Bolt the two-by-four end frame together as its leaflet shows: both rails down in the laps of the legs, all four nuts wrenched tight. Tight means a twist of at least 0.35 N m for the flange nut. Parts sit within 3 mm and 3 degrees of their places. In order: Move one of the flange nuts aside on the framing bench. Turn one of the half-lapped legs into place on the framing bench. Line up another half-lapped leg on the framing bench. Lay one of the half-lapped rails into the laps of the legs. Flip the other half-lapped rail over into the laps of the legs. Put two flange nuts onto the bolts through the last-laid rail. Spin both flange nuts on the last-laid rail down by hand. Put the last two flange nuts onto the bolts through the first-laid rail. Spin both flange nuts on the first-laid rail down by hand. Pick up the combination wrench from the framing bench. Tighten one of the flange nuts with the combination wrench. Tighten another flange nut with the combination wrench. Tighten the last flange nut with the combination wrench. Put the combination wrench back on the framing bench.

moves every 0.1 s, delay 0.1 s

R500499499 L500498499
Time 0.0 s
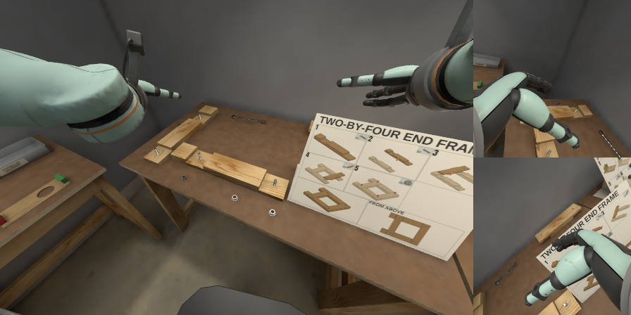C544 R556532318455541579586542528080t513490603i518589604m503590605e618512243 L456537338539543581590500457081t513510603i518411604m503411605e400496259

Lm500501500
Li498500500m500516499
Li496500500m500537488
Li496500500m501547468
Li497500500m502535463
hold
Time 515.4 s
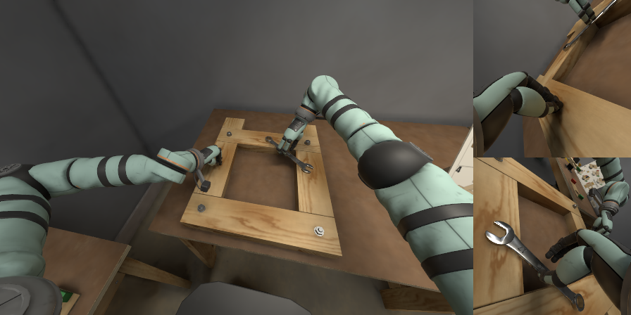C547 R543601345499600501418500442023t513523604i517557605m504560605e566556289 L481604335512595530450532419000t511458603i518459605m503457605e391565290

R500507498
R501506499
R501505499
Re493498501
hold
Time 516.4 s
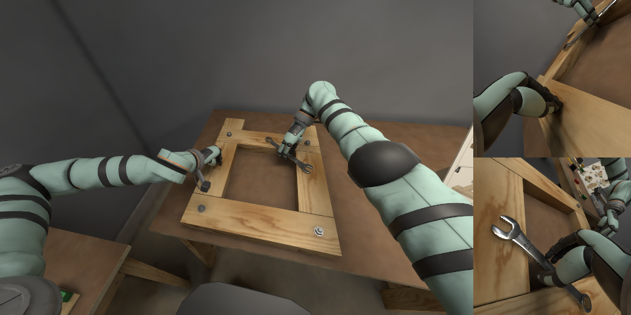C547 R543604344500600501419500441022t513522605i517556605m504557605e561556289 L481604335512595530450532419000t511457603i518459605m503457605e391566290

R500500499t500505500i500495500m500495500
Rt500499500i500495500m500495500
Ri500499500m500495500
Rt500505499i500497499m500499500
Rt501512497i500495498m500500499
Rt502517495i500492497m500498498
Rt502516495i500491497m500496498
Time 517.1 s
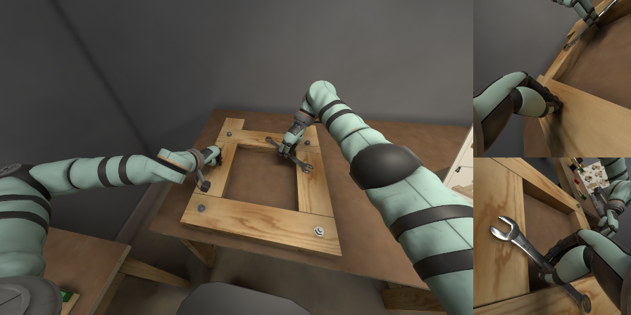C547 R543604344500600501419500441014t512524605i518551605m503552606e563557289 L481604335512595530450532419000t511457603i518459605m503457605e391566290

hold
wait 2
R500499500
R499498500
R499496499
R499494498
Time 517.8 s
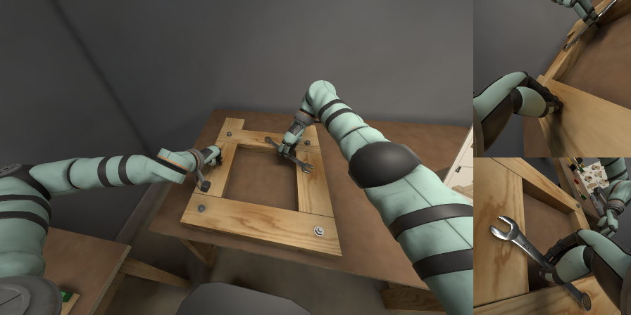C547 R543604344500600501419500441013t513526604i518552605m503552605e561556289 L481604335512595530450532419000t511457603i518459605m503457605e391566290

R499493495
R500492492
R501491491
R500492490
R500494492
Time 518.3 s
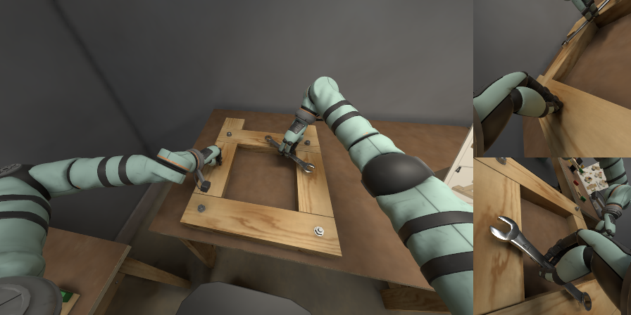C547 R543600342500600501419501441013t513526604i518552605m503552605e571563287 L481604335512595530450532419000t511457603i518459605m503457605e391566290

R500496495
R500498497
hold
hold
hold
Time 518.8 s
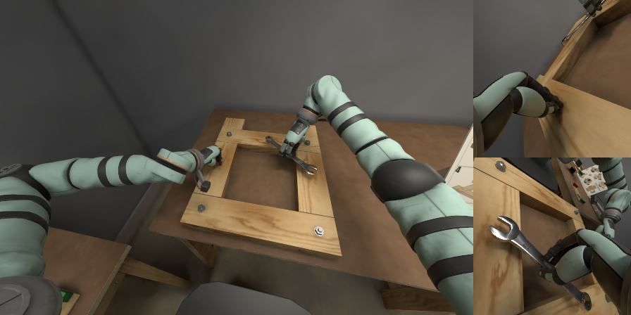C547 R543598339500600501419500441013t513526604i518552605m503552605e575565286 L481604335512595530450532419000t511457603i518459605m503457605e391566290

hold
R500499501e501494501
Re504489501
Re505488501
hold
hold
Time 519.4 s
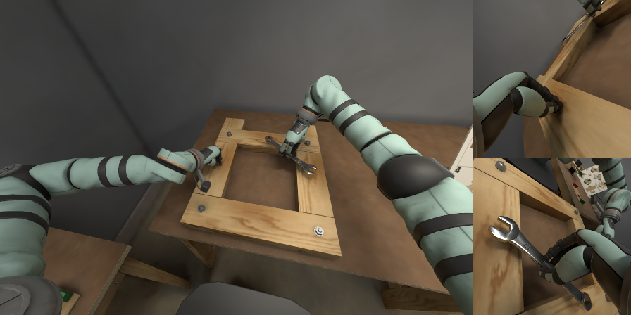C547 R543599339500600501419500441013t513526604i518552605m503552605e577562286 L481604335512595530450532419000t511457603i518459605m503457605e391566290

hold
R499499497500499500500
R497499492500498500500
R494498486500496500500
R492497481499495500500
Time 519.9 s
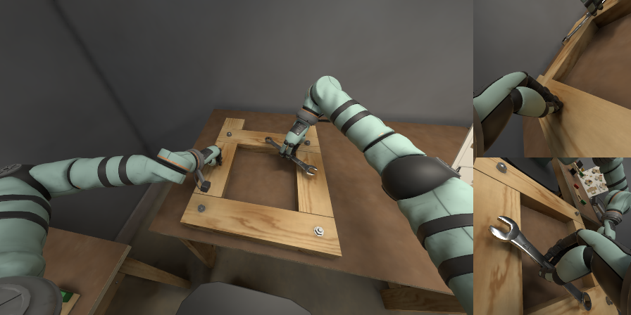C547 R542599337500600501420500440013t513526604i518552605m503552605e579562285 L481604335512595530450532419000t511457603i518459605m503457605e391566290

R489497473499493500500
R487496467499491500500
R486496464499490501500
R486497463499489501500
R486498464500490501500t502514496i499490496m501495497
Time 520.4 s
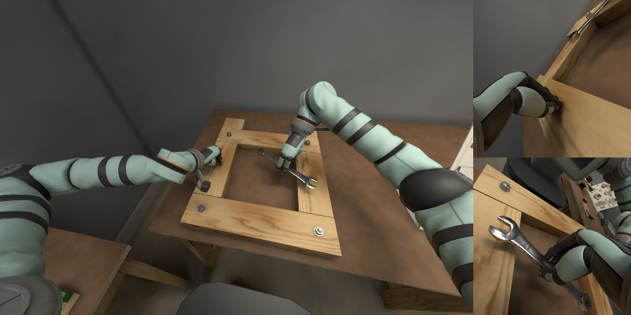C547 R537597324500600501428501430013t513526604i518552605m503552605e588567281 L481604335512595530450532419000t511457603i518459605m503457605e391566290

R486499465499491501500
R486500466499491501500
R486501467500491502500
R487501468500492502500
R489501470499493502500
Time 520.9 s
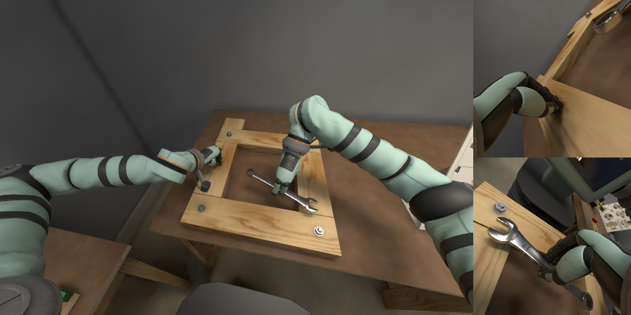C547 R528597302498600503444501417013t513525605i518551605m504551604e593571278 L481604335512595530450532419000t511457603i518459605m503457605e391566290

R491501475499494502500
R492501481500495501500
R494500488500496501500
R496499493
R498499496
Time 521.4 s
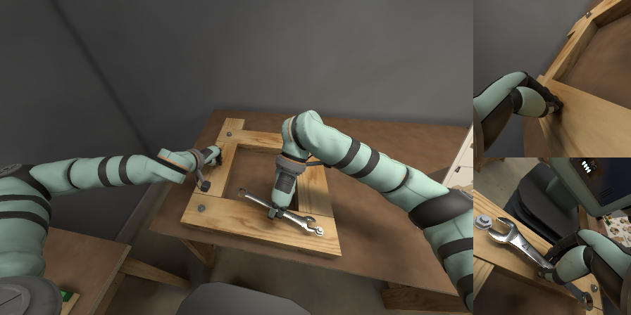C547 R523598290495600503453500412013t513525605i518551605m504551604e593574276 L481604335512595530450532419000t511457603i518459605m503457605e391566290

hold
Ri499491497m499496499
hold
hold
R500502501500500499500
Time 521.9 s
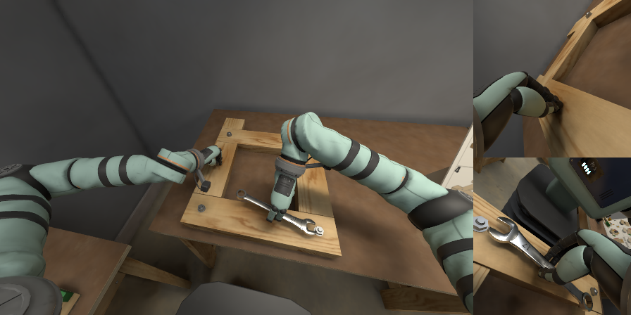C547 R523598289495600502453500412013t513526605i518551605m503552605e593575276 L481604335512595530450532419000t511457603i518459605m503457605e391566290

R499504501500501498500
R499505502499501498500
R499505502499501498500
R501504500500501499500
R505503499
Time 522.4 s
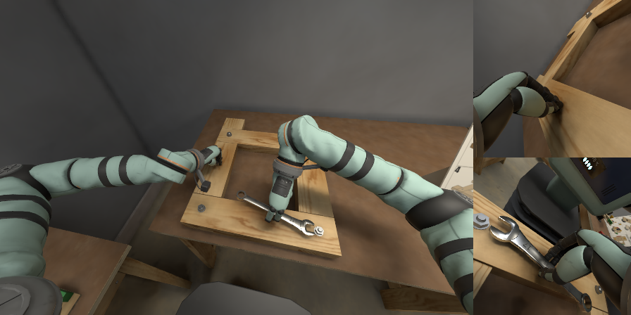C547 R522601289498600501452500412013t513526605i518551605m503552605e592575277 L481604335512595530450532419000t511457603i518459605m503457605e391566290

R507502499
R507501499
R507500499
R508499499
R507499499
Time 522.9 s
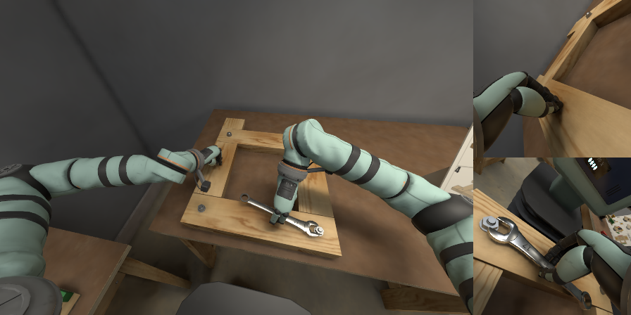C547 R526602288498600502451501413013t512526605i518551605m503552605e595576274 L481604335512595530450532419000t511457603i518459605m503457605e391566290

R507499499
R505499499
R502499500
R501499500
hold
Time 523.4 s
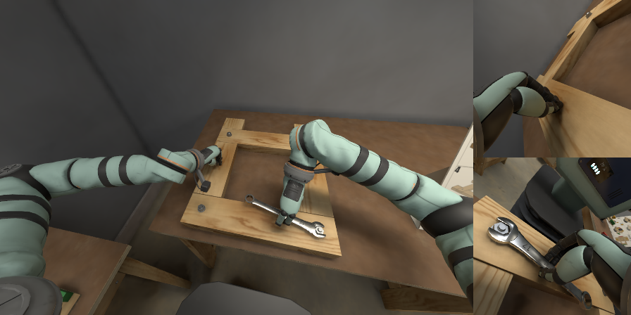C547 R529602288498600502451500413013t512526605i518551605m503552605e598576273 L481604335512595530450532419000t511457603i518459605m503457605e391566290

hold
R501499502500503500500
R502499504500506499500e502505497
R504499507500511499500
R506499510500515500500
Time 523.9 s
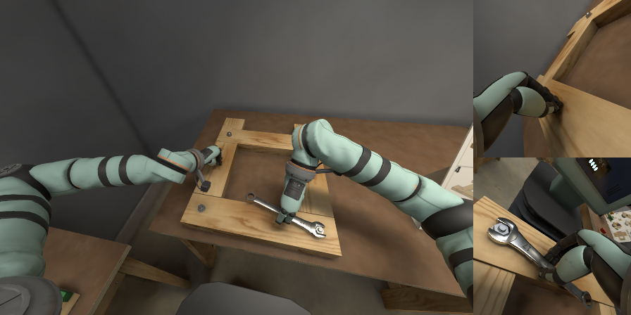C547 R529602289499600502446501416013t512526605i518551605m503552605e598576272 L481604335512595530450532419000t511457603i518459605m503457605e391566290

R508500511500517500500
R509500511500518500500
R509499510500518500500
R510499509499517499500
R510499508499518499500
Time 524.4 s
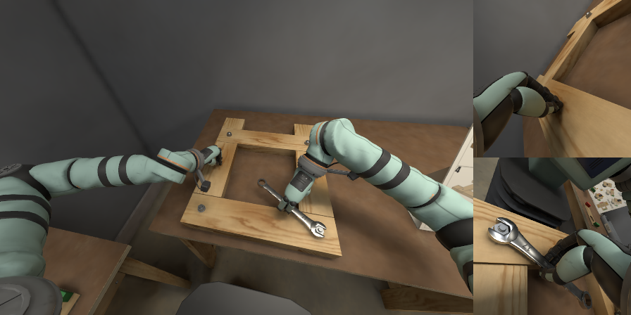C547 R534602294500600502421501438013t512526605i518551605m503552605e603579267 L481604335512595530450532419000t511457603i518459605m503457605e391566290

R511499508500518500500
R511499507500517500500
R511500506500516500500
R509499505500512500500e506505490
R505499503500508500500e503504494
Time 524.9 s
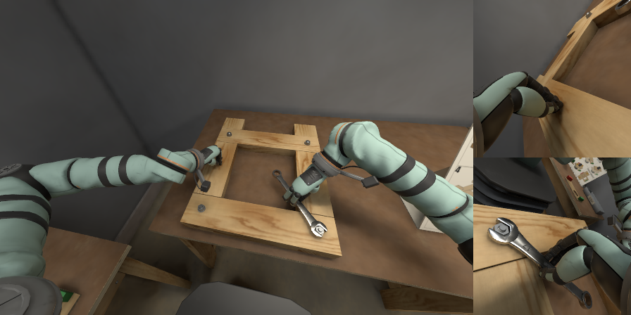C547 R539602298500600501407501464013t512526604i518551605m503552605e610579261 L481604335512595530450532419000t511457603i518459605m503457605e391566290

hold
R501499501
hold
hold
R502499501500502499500
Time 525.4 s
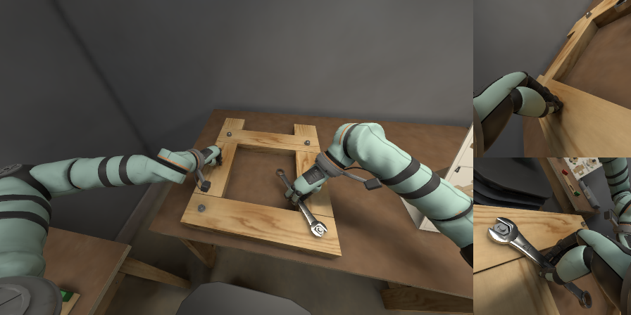C547 R540602299500600501404501471013t512526604i518551605m503552605e610581260 L481604335512595530450532419000t511457603i518459605m503457605e391566290

R504499501500505499500
R506499502500509500500
R509499503500512500500t504514496m501494498
R511499503500515500500
R512499502500516500500
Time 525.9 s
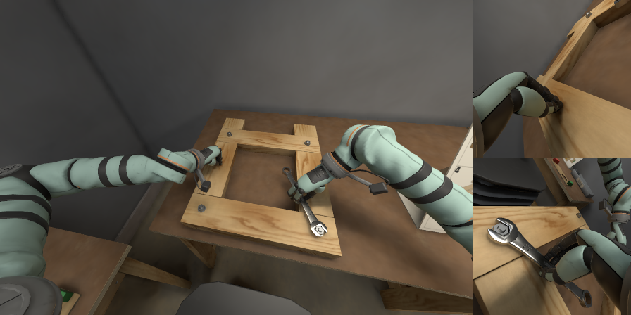C547 R543602300501600501401501486013t512527604i518552605m504553605e613581257 L481604335512595530450532419000t511457603i518459605m503457605e391566290

R512499501500515500500
R511499501500514500500
R509499500500510500500
R506499500500506499500
R504499500500503499500
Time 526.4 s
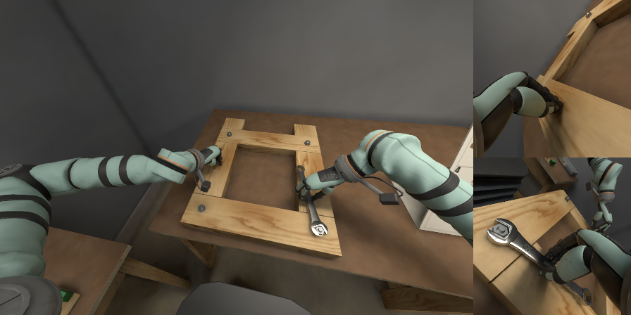C547 R548602300501600501401501511013t512527604i518553606m504554606e618580250 L481604335512595530450532419000t511457603i518459605m503457605e391566290

R502499500500501500500
hold
hold
R498499500500495500500t504512496i499488496m500492496
R495499500500491500500
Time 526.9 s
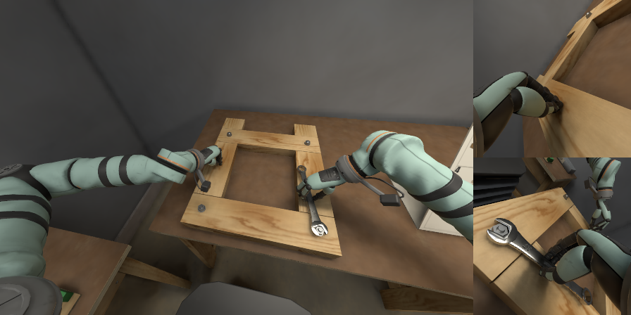C547 R549602300501600501401501511013t512527604i518553606m504554606e619580249 L481604335512595530450532419000t511457603i518459605m503457605e391566290

R496499500500494499500
R497499500500497499500i499490497m500494498e496504503
R498499502e496504503
R498499504
R497499508
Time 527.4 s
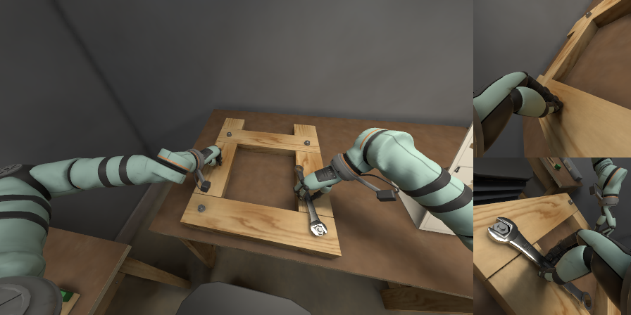C547 R547602301501600501400501503013t513526605i517551605m504552605e616581252 L481604336511595530450532419000t511457603i518459605m503457605e391566290

R496498511
R496498512
R497497513t502515495i500492497m500495498
R497492510
R498489506
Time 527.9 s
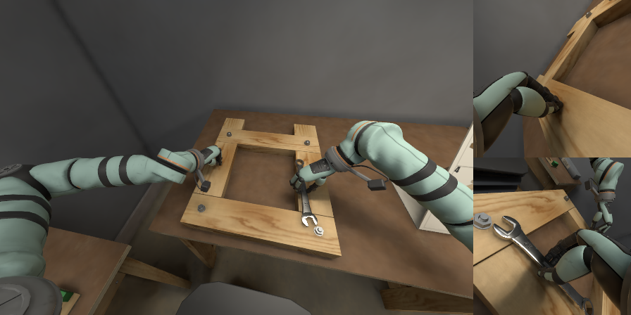C547 R546602306502600501400501503013t515526605i517552606m504551605e613580256 L481604335511595530450531419000t511457603i518459605m503457605e391566290

R499492503
hold
hold
R498496501t500514496i500490497 L500507500t502501500
R496493502 L500502500t502503501i499501500m500502500
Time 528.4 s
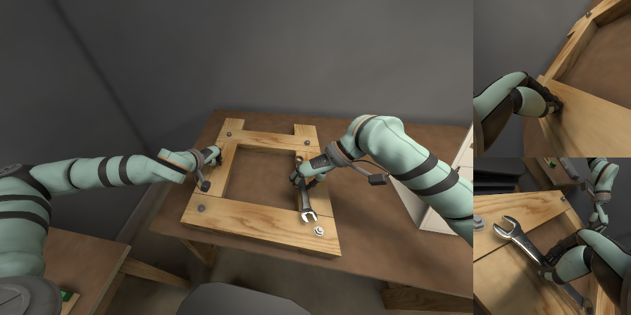C547 R545599307502600501400502503013t515526605i517552605m504551605e613578258 L481604335511595530450531419000t511457603i518459605m503457605e391566290

R490489502500501500500 L500494502499500500500t502507501i500497500m500498500
R482485502500502500500 L500483504t502510502i500492501m500496500
R473481504500503500500 L502473509i500493501
R467479505500504500500 L504470516501500500500t502508502i500496500
R462482507500504500500t499515495m500496498 L505473526502500500500
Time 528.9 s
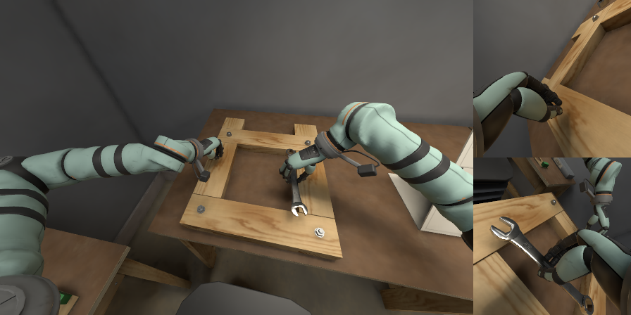C547 R535592309502600501400502507013t514526605i518551606m504551605e609574263 L482596338511595529450531419000t512466604i518453606m503454605e391561290

R458486508500505501500e470495525 L507477534503500499500
R456490509501505501500e468497524 L509482541503499499500
R456493509501505500500e466497522 L510486544503499499500
R456498508501505500500 L510491545503500499500
R455502508501505500500 L510496546503500500500
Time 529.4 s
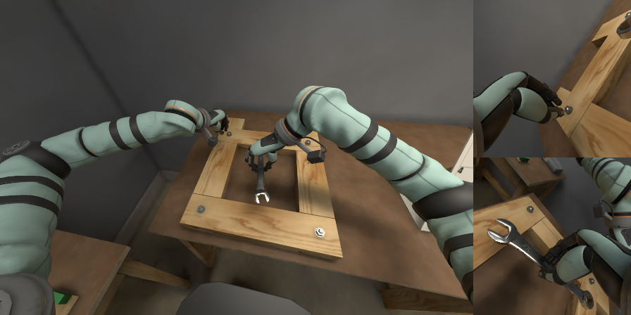C547 R512586314503600500401503516013t512526605i518551606m504552605e593569276 L486586360512594533451534420002t513468605i518454605m503453605e400558297

R456506508501505500500 L510502546
R458510508501505501500 L510507546
R461514507501505501500t503514496 L510513544500500501500
R465517506501504501500 L510517541498500502500
R472516505501503501500 L508520533498500501500
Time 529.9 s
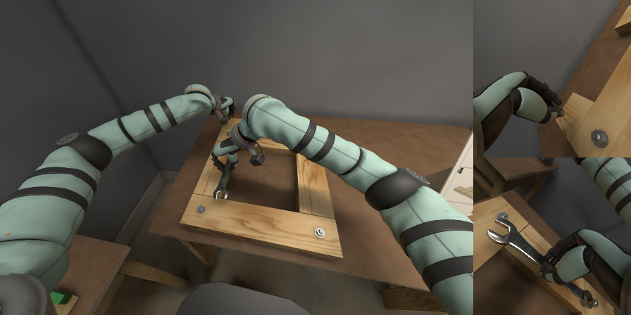C547 R488592319503600500403503524013t512526605i518551606m504552605e574569284 L492590386511594532450533420002t513468605i518454605m503453605e416560305

R479513503501503500500 L506521525499500501500
R487509501 L504520516499500501500
R495505500 L503517508
R499502499 L502512503
L501507500
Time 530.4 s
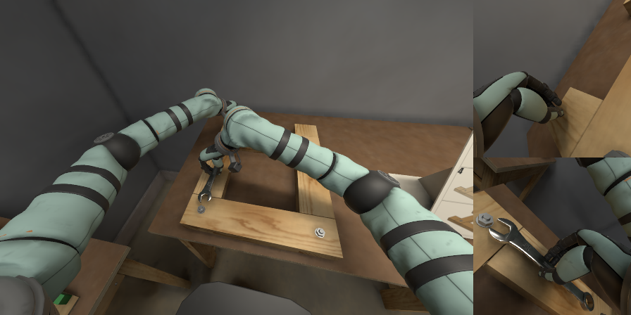C547 R480598321503600500404503527013t513526605i518551606m504552605e564572284 L494600396510595529449530419002t513468605i518454605m503453605e430563309

L501503498500500501500
hold
hold
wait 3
R502497498 L500499497
hold
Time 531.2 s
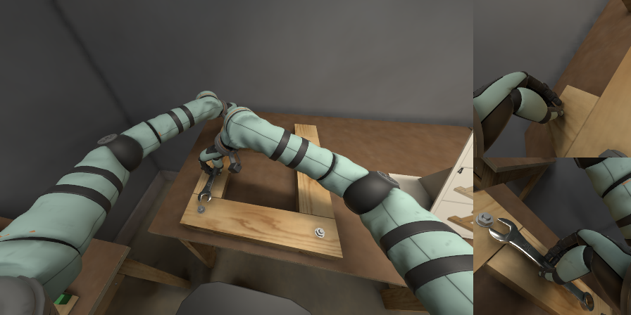C547 R480598321503600501404503528013t513526605i518551606m504552605e564572284 L494602397510595529449529419002t513468604i518454605m503453605e431564309

hold
hold
Lt500496500i499504500m500505500
L501500497501499500500
L501502497t500496500i500504500
L501504498t501496499i500503499m500501499
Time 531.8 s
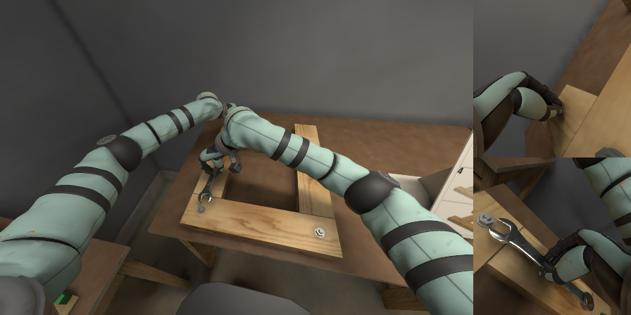C547 R480598321503600501404503528013t513526605i518551606m504552605e564572284 L494603396509595530450530419000t512465604i518456605m503457605e430565309

L501506499t501491497i499507497m501503498
L501509499t502487495i499510496m501504498
R501499500 L501510500
L501510501m500505498
L501511501
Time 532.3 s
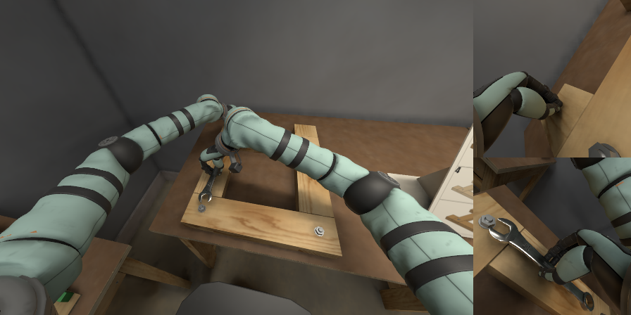C547 R480598322503600501404503528013t513526605i518551606m504552605e565573286 L494604397510595530450531419000t511459603i518457605m504457605e431566310

L501512501
Rt501514495
L501513502
hold
hold
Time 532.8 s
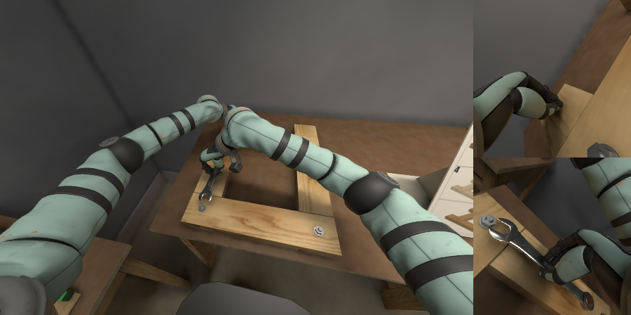C547 R480598322503600501404503528013t513526604i518551606m504552605e565573286 L495604398510595530450531419000t511459603i518457605m503457605e431566310

hold
hold
R496500503500499502500
R491503505500498503500
R492505504500498502500
R496506501500499502500
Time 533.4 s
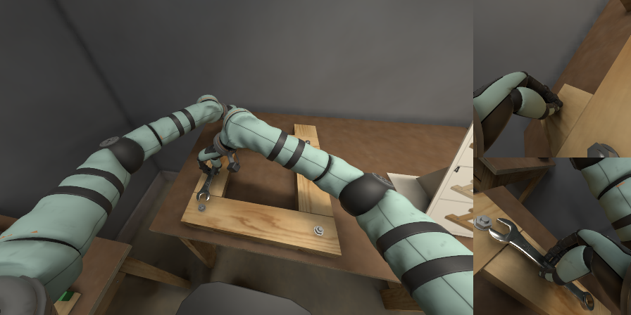C547 R477599323501600501403500526013t513526604i518551606m504552605e563574286 L495604398510595530450531419000t511459603i518457605m503457605e431566310

R499505498500499501500
R501503496
R501502495
R501500494
R502500494e502505498
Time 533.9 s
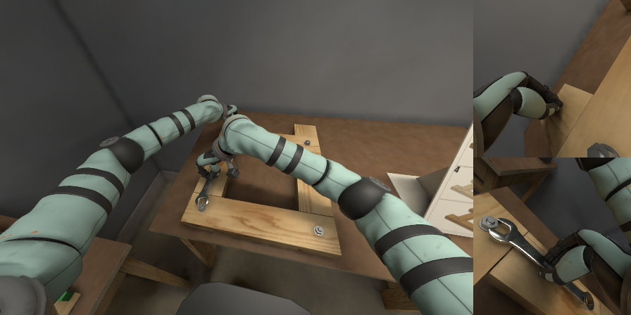C547 R477602320500600501403499524013t513526604i518551606m504552605e563576285 L495604398510595530450531419000t511459603i518457605m503457605e431566310

R502500494
R501499494
R501499494t501514496i499490496m500496499
R501500497
R501499499
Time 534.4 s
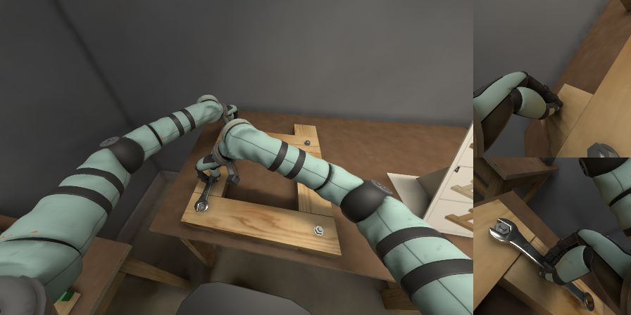C547 R477602317500600501403499525013t512526604i517551605m503552605e564578284 L495604398510595530450531419000t511459603i518457605m503457605e431566310

R500499499
hold
hold
R503499499499503500500
R505499498499506500500
R508499497499510501500
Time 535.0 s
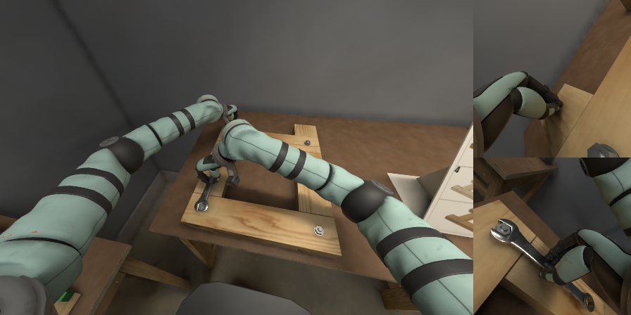C547 R477602316500600501404500527013t511526604i517551605m503552605e565578284 L495604397510595530450531419000t511459603i518457605m503457605e431566310

R511499497499514501500
R512499496500517500500
R512499494500518500500
R511499493499518500500
R511500493499518500500
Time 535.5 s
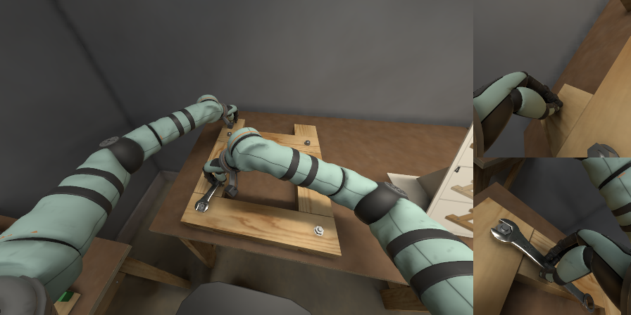C547 R483602314500600501414499552013t511526604i517552605m503552605e571578283 L494604397510595530450531419000t511459603i518457605m503457605e431566310

R511500493499518501500
R510499492499517501500
R509499491499517500500
R508499492499516500500e500500500
R506499494500512500500
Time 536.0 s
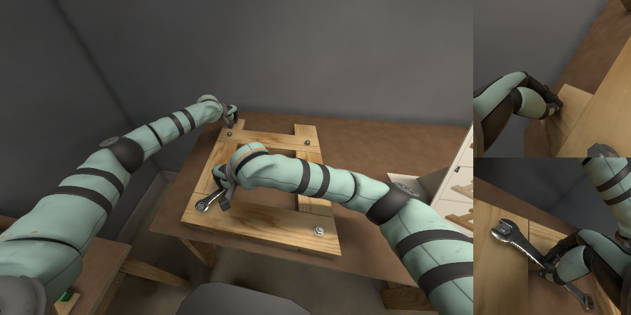C547 R488602309499600501437499577013t511526604i517552605m503552605e575578282 L494604398510595530450531419000t511459603i518457605m503457605e431566310

R504500496500508500500t503514496m501495498
R503500498499504499500
hold
hold
hold
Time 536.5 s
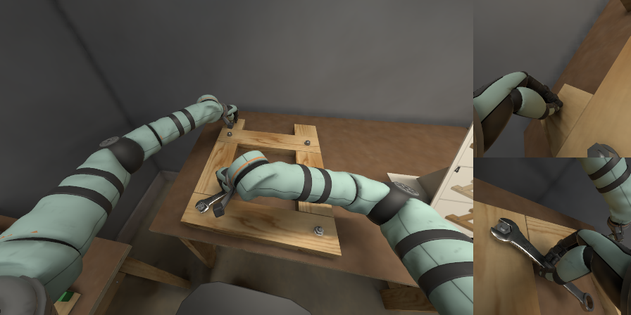C547 R490602307499600501447499585013t512527604i517552605m504552605e575578282 L495604398510595530450531419000t511459603i518457605m503457605e431566310

R501499499500502500500
R502499498500505500500
R504499495500509501500
R505499493500512500500
R505499491499514500500
